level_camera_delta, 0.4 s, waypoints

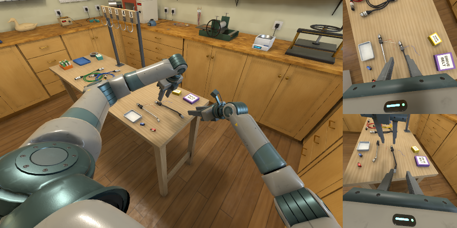R 121 529 607, -47 58 67, 82 1 57, 45. L -45 515 713, -28 90 33, 75 -1 66, 44. Camera 1422, 0 67 74, 100 0 0

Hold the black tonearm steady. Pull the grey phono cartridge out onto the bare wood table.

R446535537501506500497 L512551526495475496500
